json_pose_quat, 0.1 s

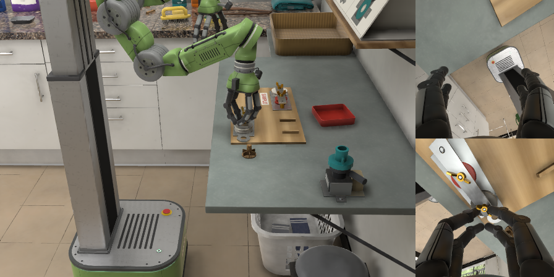R 470 -319 56, -6 -10 -99, 84 -55 0, 11, tips 16 -15 147, 18 13 146, -18 7 147, -18 -9 146. L 362 145 167, 0 -2 -100, -52 -85 2, 126, tips 18 74 147, 18 -74 147, -18 -74 147, -18 74 147. Base. Camera 458 -1664 726, -6 88 -48, 100 5 -3
{"right": {"position": [0.470, -0.319, 0.056], "rotation": [0.030, 0.879, 0.474, -0.051], "gripper": 0.011, "thumb": [0.016, -0.015, 0.147], "index": [0.018, 0.013, 0.146], "middle": [-0.018, 0.007, 0.147], "ring": [-0.018, -0.009, 0.146]}, "left": {"position": [0.362, 0.145, 0.167], "rotation": [0.010, 0.962, -0.272, 0.004], "gripper": 0.126, "thumb": [0.018, 0.074, 0.147], "index": [0.018, -0.074, 0.147], "middle": [-0.018, -0.074, 0.147], "ring": [-0.018, 0.074, 0.147]}, "base": [0.000, 0.000, 0.000]}

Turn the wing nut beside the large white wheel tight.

{"right": {"position": [0.471, -0.321, 0.062], "rotation": [0.032, 0.851, 0.521, -0.050], "gripper": 0.025, "thumb": [0.017, -0.023, 0.147], "index": [0.018, 0.022, 0.146], "middle": [-0.018, 0.018, 0.147], "ring": [-0.018, -0.019, 0.146]}, "left": {"rotation": [0.009, 0.962, -0.272, 0.005]}}
